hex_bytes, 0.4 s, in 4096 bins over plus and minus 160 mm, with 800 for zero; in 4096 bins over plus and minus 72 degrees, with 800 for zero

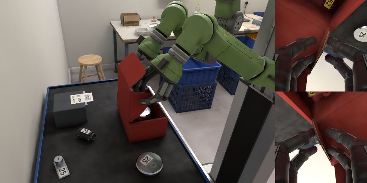R -22 353 682, -59 79 -17, -14 -31 -94, 15, tips 19 -15 147, 18 15 147, -18 16 147, -18 -16 147. L 23 353 528, -59 79 -17, 61 30 -73, 15, tips 19 15 147, 18 -15 147, -18 -16 147, -18 16 147. Base. Camera 518, 1 53 85, 100 -2 0

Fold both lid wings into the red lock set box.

79777381675C8665739908046D57F78008E27FF8009138048007247FF7978968158A186CA8E9707FC9307F98007228018006FA8048008E47FF800800800
